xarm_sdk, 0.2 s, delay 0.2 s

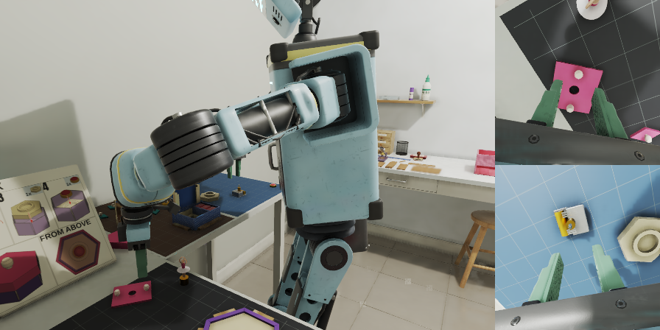R 242 -444 92, 0 0 -100, 68 73 0, 38. L 411 268 70, 0 1 -100, -32 95 1, 38. Base. Camera 139 943 493, 3 -97 -25, -100 -3 -1
right.set_servo_cartesian([242.4, -444.0, 92.1, 180.0, 0.0, 136.9])
right.set_gripper_position(295)
left.set_servo_cartesian([410.7, 267.8, 69.8, 179.6, 0.2, -161.1])
left.set_gripper_position(297)
base.move(0.0, 0.0, 0.0)

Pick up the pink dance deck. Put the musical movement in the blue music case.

right.set_servo_cartesian([233.6, -437.3, 98.6, 180.0, -0.1, 137.1])
left.set_servo_cartesian([410.8, 267.9, 69.9, 179.6, 0.2, -161.1])
base.move(-0.1, -0.1, 0.0)
